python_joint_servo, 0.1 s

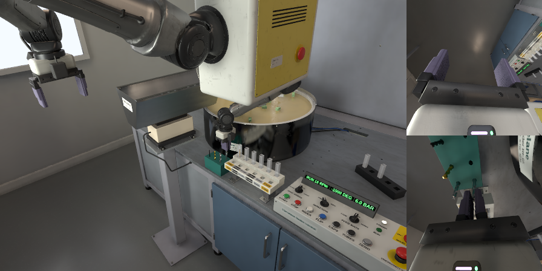R joints 20 40 -68 91 37 -65 -124, 340 -240 148, 0 0 -100, -5 -100 0, 8. L joints 10 117 -19 132 106 -67 32, 313 438 634, 0 0 -100, 0 -100 0, 94. Torso joints 606. Base. Camera -438 622 858, 65 -59 -48, -69 -72 -6
right.servo_j([0.344, 0.706, -1.189, 1.593, 0.641, -1.132, -2.168])
right.gripper.move(0.008)
left.servo_j([0.178, 2.041, -0.338, 2.309, 1.841, -1.168, 0.560])
left.gripper.move(0.094)
torso.move(0.606)
base.move(0.000, 0.000, 0.000)

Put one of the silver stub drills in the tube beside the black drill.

right.servo_j([0.365, 0.783, -1.171, 1.777, 0.668, -1.242, -2.113])
right.gripper.move(0.005)
left.servo_j([0.178, 2.041, -0.338, 2.310, 1.841, -1.168, 0.561])
